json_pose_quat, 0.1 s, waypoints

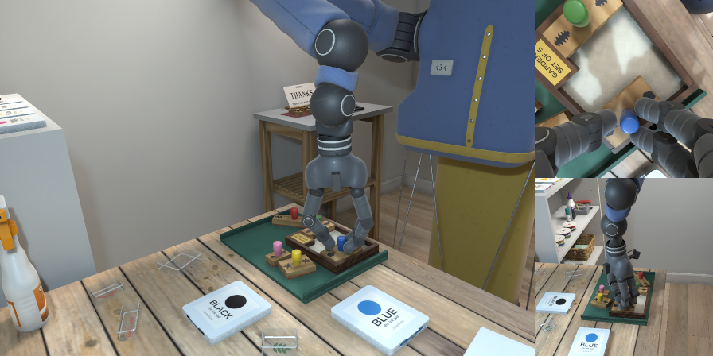R 722 44 56, -3 4 -100, -64 77 5, 15, tips 0 -19 176, 15 20 178, -15 17 178. Camera 1267 474 441, -61 -71 -34, -74 67 -5
{"arm": {"position": [0.722, 0.044, 0.056], "rotation": [0.010, 0.340, -0.940, -0.023], "gripper": 0.015, "thumb": [0.000, -0.019, 0.176], "index": [0.015, 0.020, 0.178], "middle": [-0.015, 0.017, 0.178]}}

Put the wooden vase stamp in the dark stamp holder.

{"arm": {"position": [0.723, 0.044, 0.057], "gripper": 0.021, "thumb": [0.000, -0.022, 0.176], "index": [0.015, 0.022, 0.178], "middle": [-0.015, 0.022, 0.178]}}
